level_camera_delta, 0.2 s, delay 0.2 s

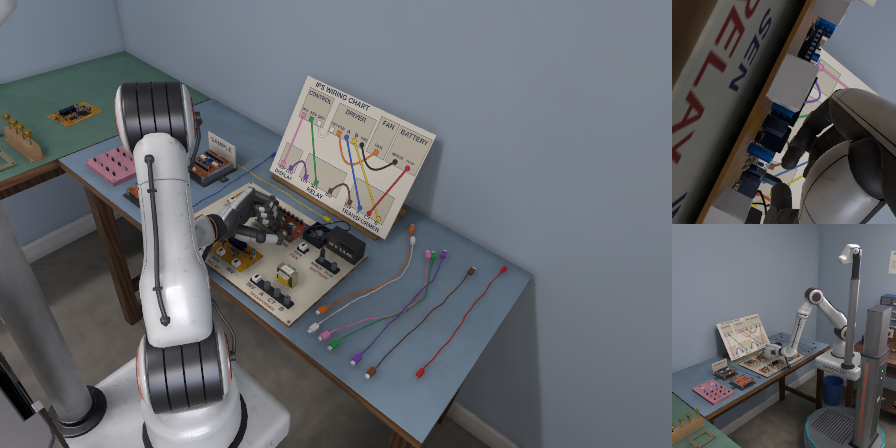R -36 842 914, 96 26 10, -12 4 99, 8, tips 24 45 155, 25 87 157, 9 63 95, -14 58 85, -31 57 76. Base. Camera 1719, 7 66 74, 99 -11 0

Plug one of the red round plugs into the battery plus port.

R477459498500500501499t501500500i500500500m499499508r500500505l501499506 B500500500
